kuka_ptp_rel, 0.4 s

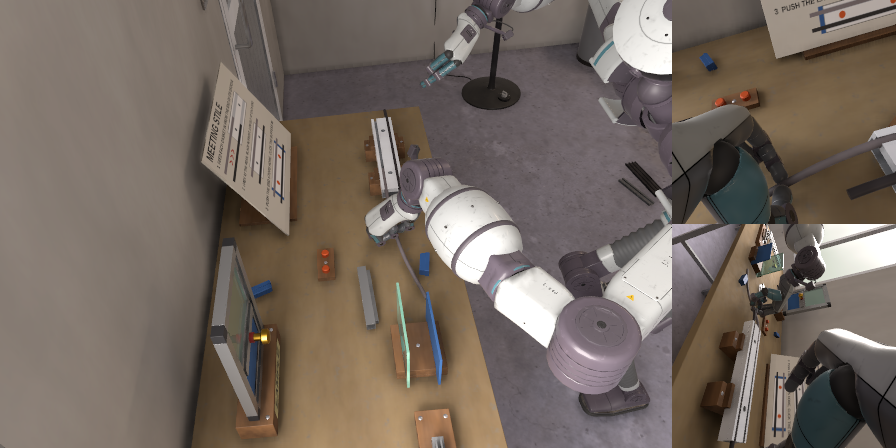R joints 103 103 -52 139 93 -36 -37, 575 -355 202, 69 -14 -71, 35 92 16, 47, tips 22 11 154, 22 104 155, 9 55 93. L joints 125 43 -88 113 73 -75 85, 716 39 24, -26 -29 -92, -95 -11 30, 0, tips 25 -44 134, 27 -68 137, 9 -54 89. Torso joints 289. Base. Camera 810 964 1024, 3 -70 -71, -99 5 -10

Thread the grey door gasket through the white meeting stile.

R: PTP_REL {A1 0.00, A2 0.04, A3 -0.03, A4 -0.01, A5 0.05, A6 0.04, A7 -0.06}
R: GRIP(47.9)
L: PTP_REL {A1 3.45, A2 -5.56, A3 -1.15, A4 -3.94, A5 2.79, A6 -7.65, A7 -3.58}
L: GRIP(0.2)
L: SET_middle({middle_x 0.0, middle_y 0.2, middle_z -5.4})
